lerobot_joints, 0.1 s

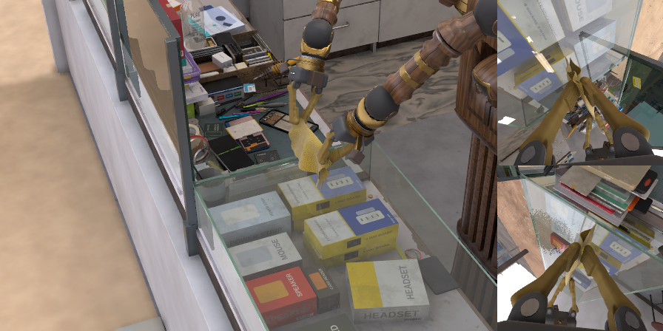R joints 116 47 54 105 -85 -34 -41, 555 -176 242, 43 40 -81, -89 0 -46, 2. L joints 135 -10 21 97 -137 6 62, 555 -12 241, 43 -38 -82, 88 0 47, 2. Torso joints 439. Camera 1175 1350 1365, -24 -76 -61, -94 34 -5
{"right_j1.pos": 115.9, "right_j2.pos": 46.7, "right_j3.pos": 53.5, "right_j4.pos": 104.7, "right_j5.pos": -84.6, "right_j6.pos": -33.7, "right_j7.pos": -40.8, "right_grip.pos": 2, "left_j1.pos": 135.3, "left_j2.pos": -10.0, "left_j3.pos": 21.0, "left_j4.pos": 96.5, "left_j5.pos": -136.7, "left_j6.pos": 6.3, "left_j7.pos": 61.6, "left_grip.pos": 2, "t1.pos": 439.1}

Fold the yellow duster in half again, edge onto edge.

{"right_j1.pos": 113.0, "right_j2.pos": 52.4, "right_j3.pos": 51.9, "right_j4.pos": 116.3, "right_j5.pos": -116.9, "right_j6.pos": -29.5, "right_j7.pos": -17.2, "right_grip.pos": 0, "left_j1.pos": 128.5, "left_j2.pos": 1.0, "left_j3.pos": 33.1, "left_j4.pos": 107.8, "left_j5.pos": -144.9, "left_j6.pos": -19.4, "left_j7.pos": 56.5, "left_grip.pos": 0, "t1.pos": 439.0}
